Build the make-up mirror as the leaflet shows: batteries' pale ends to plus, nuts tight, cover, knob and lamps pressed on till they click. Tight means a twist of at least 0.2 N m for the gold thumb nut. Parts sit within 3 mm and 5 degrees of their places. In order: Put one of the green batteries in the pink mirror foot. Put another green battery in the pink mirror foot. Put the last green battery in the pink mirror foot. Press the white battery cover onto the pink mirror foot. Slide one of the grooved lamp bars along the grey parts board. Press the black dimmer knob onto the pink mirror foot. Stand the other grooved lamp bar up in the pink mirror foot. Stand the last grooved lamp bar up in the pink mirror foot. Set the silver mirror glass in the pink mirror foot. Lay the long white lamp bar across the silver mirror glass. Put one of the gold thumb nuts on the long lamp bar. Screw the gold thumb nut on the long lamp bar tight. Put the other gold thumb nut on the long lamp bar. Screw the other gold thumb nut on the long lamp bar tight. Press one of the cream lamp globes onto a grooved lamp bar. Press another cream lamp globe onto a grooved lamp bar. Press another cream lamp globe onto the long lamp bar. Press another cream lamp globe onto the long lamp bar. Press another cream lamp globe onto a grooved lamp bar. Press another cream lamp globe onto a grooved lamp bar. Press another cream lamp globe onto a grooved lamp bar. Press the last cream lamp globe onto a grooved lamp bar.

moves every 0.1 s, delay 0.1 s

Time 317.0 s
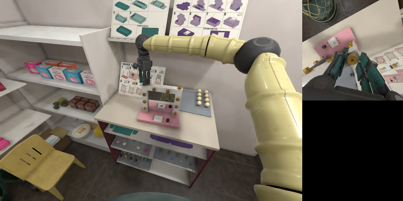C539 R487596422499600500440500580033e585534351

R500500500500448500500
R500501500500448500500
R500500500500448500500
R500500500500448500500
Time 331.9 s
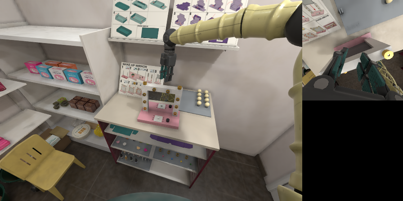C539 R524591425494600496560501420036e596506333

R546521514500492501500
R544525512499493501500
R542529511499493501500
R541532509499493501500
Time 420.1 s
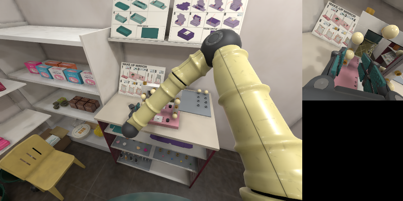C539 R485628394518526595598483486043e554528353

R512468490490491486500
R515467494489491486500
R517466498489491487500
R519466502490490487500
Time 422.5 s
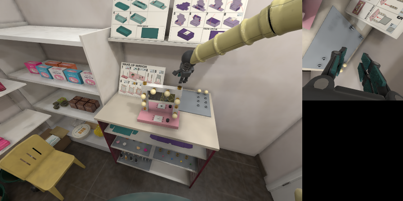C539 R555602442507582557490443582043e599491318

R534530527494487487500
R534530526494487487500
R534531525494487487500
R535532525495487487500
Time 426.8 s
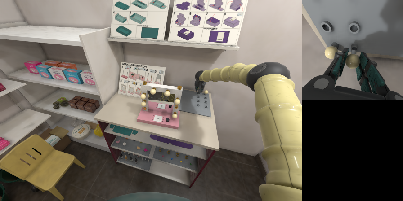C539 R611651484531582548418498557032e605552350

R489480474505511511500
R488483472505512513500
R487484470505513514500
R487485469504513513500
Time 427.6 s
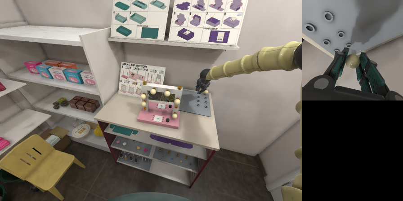C539 R601638458518583552451462578032e616524333

R484491462504513513500e510475477
R483492461505513513500
R482493461505513513500
R481494460504513513500
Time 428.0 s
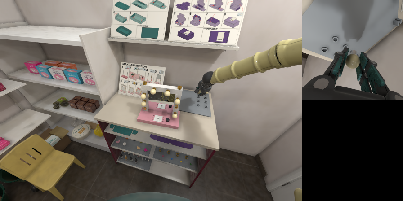C539 R594633442512582556475448582032e620512323

R479496459504513513500
R478497459504513514500
R476498460505513514500
R474500460505513513500
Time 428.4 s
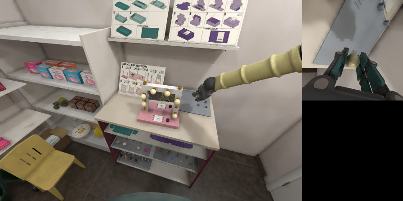C539 R585631424507580559503440580032e630509313

R472501460505513513500e531520484
R469501461505513513500e528523488
R466503463505513513500e521524494
R464505465504513513500e514524501
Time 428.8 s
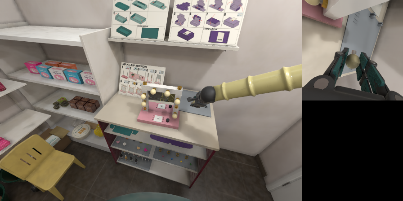C539 R573632407505577564530438572032e642517306

R461505468504512513500
R458505470505512513500
R456507473505513513500
R453508477505514513500
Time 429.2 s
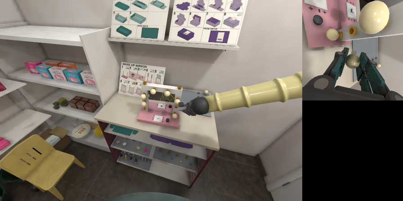C539 R556634392503573568555442560032e646526309

R451509481505513512500
R449510485505513512500
R448510489504513512500
R447510494504513512500
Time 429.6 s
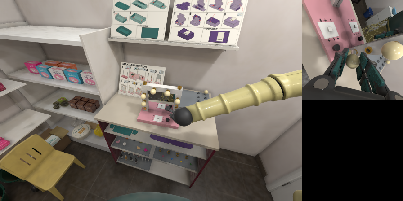C539 R538637385505569572573449545032e635534325

R448510499505514512500
R449511503505514512500
R450511507505513512500
R453511511505513512500
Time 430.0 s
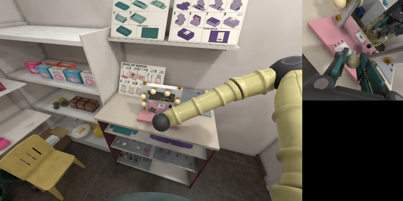C539 R512642384509565575590463522032e615545343

R457510514506513512500
R461510517506513512500
R465510519505513512500
R469510521505513512500
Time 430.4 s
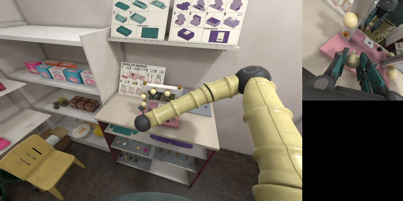C539 R496647390513562577597477502032e596558354

R475510522506513512500
R481510523506512511500
R489508522504509508500
R496504519502505505500
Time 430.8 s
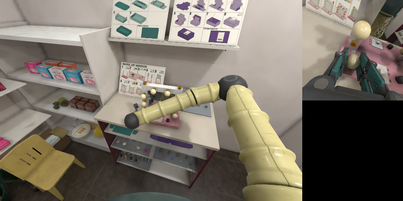C539 R484652401519559579598497479032e584570359

R500500511
R501499503501500501500
hold
hold
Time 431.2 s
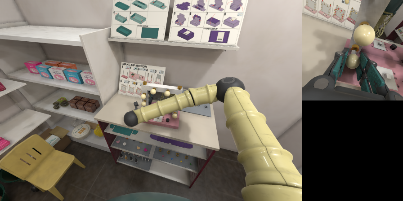C539 R483652405519558579597500477032e583572359

hold
R500500500
R501501500
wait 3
R500500502500501498500
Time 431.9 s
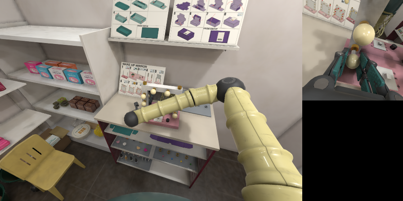C539 R484652405519558579597500477032e583573359

R501500505501503497500
R502500507
R502500507
R501499504
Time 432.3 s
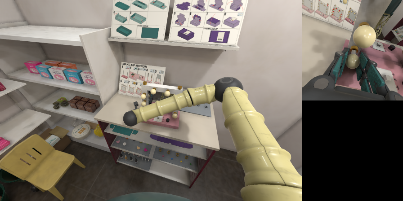C539 R484653407523557579597498474032e582573360

hold
hold
hold
R502502505
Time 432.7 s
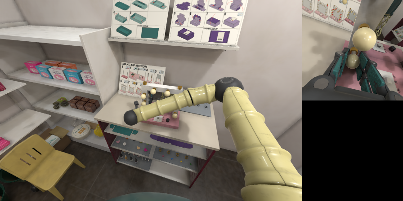C539 R484652408523557579597498474032e582572360

R503503510
R502503508
hold
R501501502
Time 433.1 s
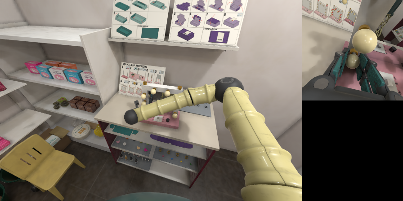C539 R485653410522557579597498474032e582573360

R500500498
R499499497
hold
hold
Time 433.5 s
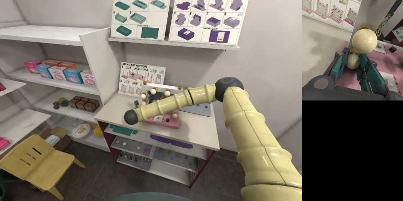C539 R485652409522557579597498474032e582572359

R500499497500500500511
hold
hold
hold
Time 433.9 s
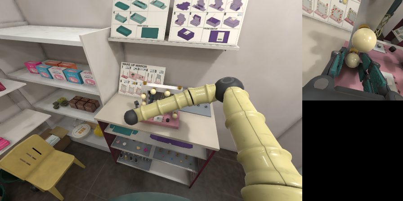C539 R485652408522557579597498474043e582572360

hold
hold
hold
R497500488
R496499476500499499500
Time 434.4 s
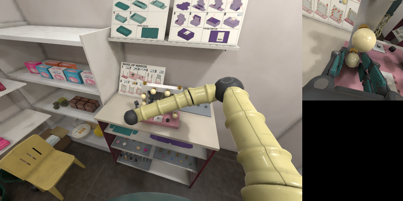C539 R485652408522557579597498474043e582572360

R503495470497495496500
R514490471495491493500
R524488474494488491500
R530488477492486490500
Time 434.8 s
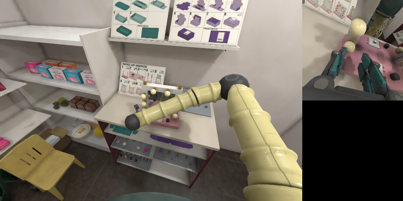C539 R488650395519559579598490484043e585569359

R536487481492486489500
R541487483492486489500
R546489485492486489500
R549489488492486489500
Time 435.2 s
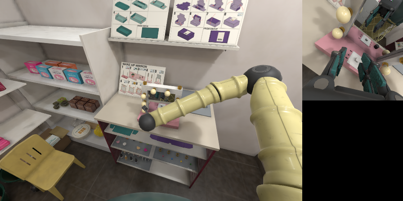C539 R504645387512565575596474507043e602556352

R552490491493486488500
R553491494493487488500
R554492498492487489500
R554492501492487489500e547482456
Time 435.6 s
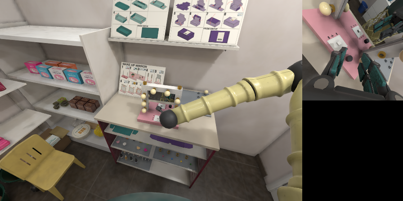C539 R527641384508571570586460530043e624544337

R553493505493487488500e542484457
R550494508493487488500e534484460
R548495512493487488500
R546495515493487487500
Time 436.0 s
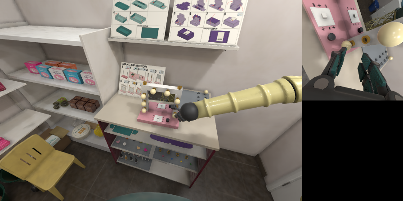C539 R549638386507576564570451551043e643536318

R543497517493487487500
R541497521493488487500
R538498524493488487500e502487489
R535499526493488487500
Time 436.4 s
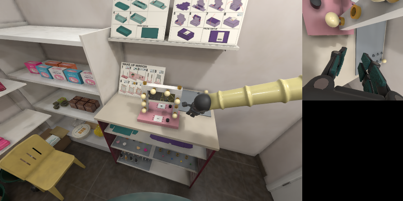C539 R566637393509580559551446566043e649530307

R533501528492488487500
R531501531492488487500
R528501532493488487500
R527502534493488487500e484493514
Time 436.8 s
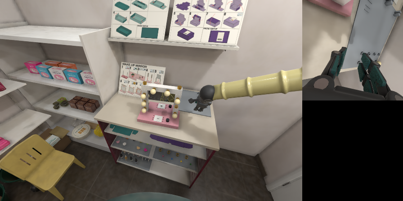C539 R583637408515585551524447581043e646524307

R526503536493488487500
R525504537493488487500
R524505538492488487500
R523505539492488488500
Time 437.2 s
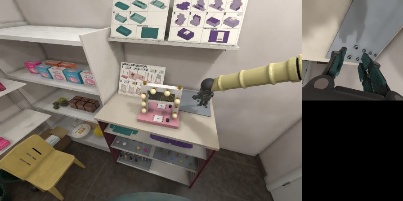C539 R594639424522586545498454589043e638521315

R522506541493487488500
R523508542493487487500
R523508543493488487500
R522508543492488487500
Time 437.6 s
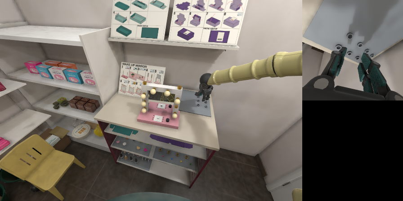C539 R604642442530587540474467591043e628525326

R523509544492488487500
R523510545493488487500
R523511546493488488500
R523510544493488488500
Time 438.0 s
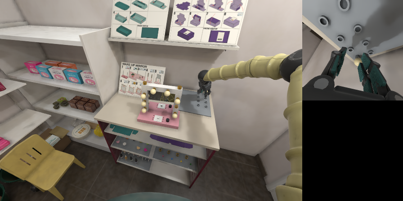C539 R613645460538585536455483588043e618536338

R519509535494491490500
R512506525496493493500
R506502513499496496500
R502500503501499498500
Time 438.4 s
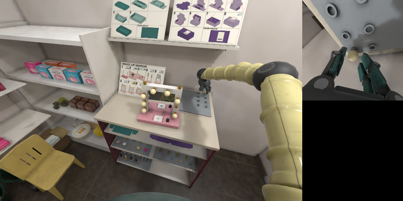C539 R622649476545583533441499581043e609551347

hold
hold
R504509503
R509517507
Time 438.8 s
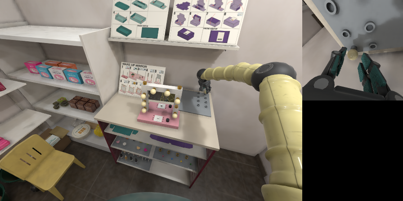C539 R622649477545582534441499581043e608552348

R511521508
R510518507
R505510504
hold
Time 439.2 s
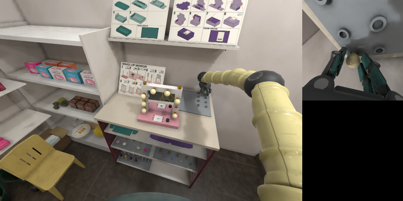C539 R627658480545582534441499581043e606561350

R499499500
R500500499500500499460
R500500500500500499460
R499500500500500500460
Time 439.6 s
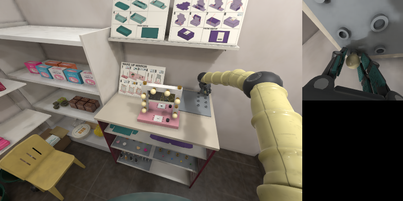C539 R627658480546582534441500581033e606562351

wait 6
R499499500
hold
R498499500
hold
hold
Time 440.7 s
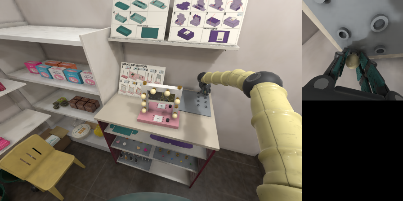C539 R627658480546582534441499581031e606562351

hold
R499487500
R497476497501501501500
R491471484504504504500
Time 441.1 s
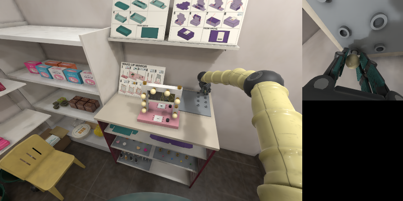C539 R626655480546582534441499581031e606561350

R484475469507508507500
R480478461508511509500
R477481458508512511500
R476483457509512511500
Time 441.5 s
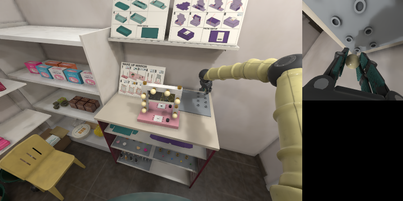C539 R619644467542583538452484586031e615543343

R477483457509512511500
R476484457509512511500
R476485457509512511500
R475487458509512511500
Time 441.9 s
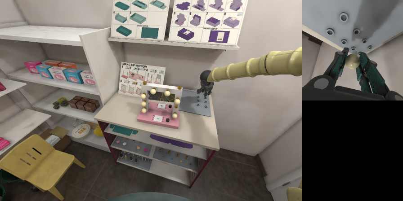C539 R609637448535583544472465589031e624527330

R474488458509512512500
R474489458509512512500
R473490458509512511500
R471491458509512511500
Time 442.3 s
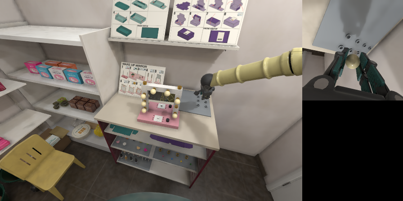C539 R598632430529582550495449586031e632519318

R470493459509512511500
R470495460509512511500
R469496461509511511500e516506487
R467498462509511511500
